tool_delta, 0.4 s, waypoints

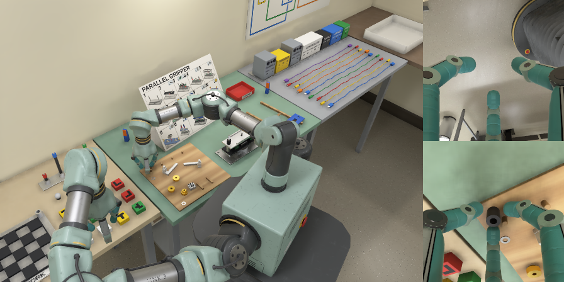R -238 1103 1040, -1 100 0, 96 1 -26, 30, tips 0 -23 147, 20 11 146, -20 11 146. L -263 832 561, 0 100 0, 55 0 84, 50, tips 0 33 147, 29 -16 147, -29 -17 146. Base. Camera 1130, 2 67 74, 100 -3 0

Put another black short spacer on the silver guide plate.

R499501500500500500490t500506500i496498500m504498500 L500500500500500500501t500500500i500500500m500500500 B500500500
